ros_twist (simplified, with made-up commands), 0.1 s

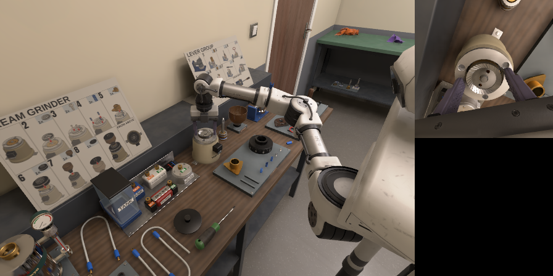R 798 -162 115, 0 0 -100, -77 -64 0, 70. Base. Camera 262 440 697, 52 -60 -61, -76 -64 -2

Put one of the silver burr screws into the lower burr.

twist: {linear: {x: 0.000, y: 0.000, z: 0.045}, angular: {x: 0.00, y: 0.00, z: 0.00}}
gripper: {position: 0.030}
cmd_vel: {linear: {x: 0.000, y: 0.000}, angular: {z: 0.00}}
